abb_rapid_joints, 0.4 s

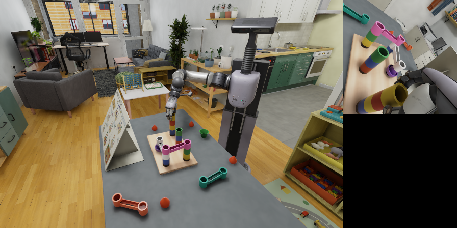R joints 123 86 64 117 -103 -63 30, 464 -309 149, 1 0 -100, 100 7 1, 36, tips 13 15 104, 21 63 105, 5 63 105, -8 36 47. Torso joints 722. Base. Camera 1173 123 636, -74 -46 -49, -52 85 0
MoveAbsJ [123.4,85.7,64.1,116.5,-102.7,-63.0,29.8], vmax, fine, tool0;
g_MoveTo 35.8;
Set_thumb [12.8,14.6,103.9];
Set_index [20.6,63.1,104.8];
Set_middle [5.2,63.0,104.7];
Set_ring [-8.2,36.4,46.8];
Set_torso [722.5];
Set_base [0.0,0.0,0.0];

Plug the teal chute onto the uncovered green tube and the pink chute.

MoveAbsJ [124.0,74.7,66.2,107.1,-93.9,-62.5,23.8], vmax, fine, tool0;
g_MoveTo 48.8;
Set_thumb [12.9,8.1,104.0];
Set_index [19.6,69.9,104.8];
Set_middle [5.2,69.2,104.7];
Set_ring [-8.1,34.0,54.1];
